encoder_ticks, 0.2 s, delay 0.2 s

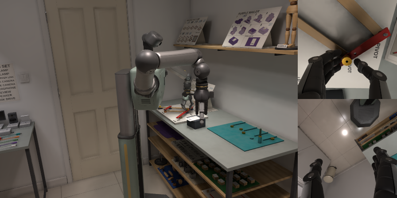R joints 163 60 -142 130 -84 33 55, 379 -346 374, 0 -1 -100, 0 100 -1, 126, tips 0 -75 145, 23 74 147, 0 74 147, -23 74 147. L joints 39 100 -76 83 -54 12 -75, 260 712 70, 0 0 -100, 88 47 0, 33, tips 0 26 145, 23 -24 147, 0 -24 147, -23 -23 146. Torso joints 791. Base. Camera 362 -1512 800, -20 94 -27, 98 19 -5
3903,2733,432,3522,1088,2421,2677,126,0,-75,145,23,74,147,0,74,147,-23,74,147,2491,3189,1178,2990,1434,2189,1199,33,0,26,145,23,-24,147,0,-24,147,-23,-23,146,791,0,0,2048

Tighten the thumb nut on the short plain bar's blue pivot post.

3902,2733,432,3522,1088,2421,2677,126,0,-75,145,23,74,147,0,74,147,-23,74,147,2525,3186,1155,2983,1419,2186,1724,33,0,27,144,23,-23,146,0,-25,147,-23,-24,147,791,0,0,2048
